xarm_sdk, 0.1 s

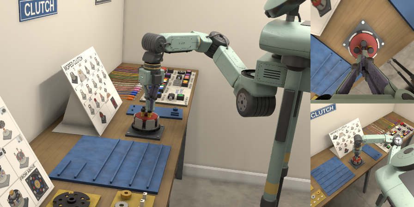R 601 111 937, 1 1 -100, -50 -87 -1, 0. Base. Camera -13 1371 1426, 40 -86 -32, -89 -44 6
arm.set_servo_cartesian([601.5, 110.7, 937.3, -179.4, -0.4, -29.7])
arm.set_gripper_position(0)
base.move(0.0, 0.0, 0.0)

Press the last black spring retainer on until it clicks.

arm.set_servo_cartesian([602.2, 109.5, 925.3, -179.9, 0.2, -29.6])
base.move(0.1, 0.1, 0.0)
